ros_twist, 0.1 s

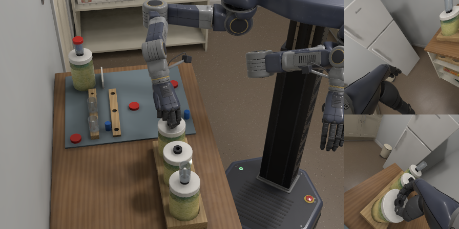R 524 -214 1044, 0 0 -100, 60 80 0, 19, tips 16 29 124, 24 62 125, 6 64 125, -10 41 57, -21 41 52. L 355 237 1084, 0 0 -100, -94 -34 0, 96, tips 15 12 123, 21 -106 124, 4 -106 125, -13 -107 122, -28 -104 102. Base. Camera 1526 430 2158, -62 -40 -67, -54 84 0

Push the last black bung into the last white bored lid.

right_twist: {linear: {x: -0.003, y: 0.002, z: -0.004}, angular: {x: -0.03, y: -0.02, z: -1.53}}
right_gripper: {position: 0.004}
right_thumb: {thumb_x: 0.000, thumb_y: 0.000, thumb_z: 0.000}
right_index: {index_x: 0.000, index_y: 0.000, index_z: 0.000}
right_middle: {middle_x: 0.000, middle_y: 0.000, middle_z: 0.000}
right_ring: {ring_x: 0.000, ring_y: 0.000, ring_z: 0.000}
right_little: {little_x: -0.003, little_y: 0.008, little_z: -0.009}
left_twist: {linear: {x: 0.000, y: 0.000, z: 0.000}, angular: {x: 0.00, y: 0.00, z: 0.00}}
left_gripper: {position: 0.096}
left_thumb: {thumb_x: 0.000, thumb_y: 0.000, thumb_z: 0.000}
left_index: {index_x: 0.000, index_y: 0.000, index_z: 0.000}
left_middle: {middle_x: 0.000, middle_y: 0.000, middle_z: 0.000}
left_ring: {ring_x: 0.000, ring_y: 0.000, ring_z: 0.000}
left_little: {little_x: 0.000, little_y: 0.000, little_z: 0.000}
cmd_vel: {linear: {x: 0.000, y: 0.000}, angular: {z: 0.00}}
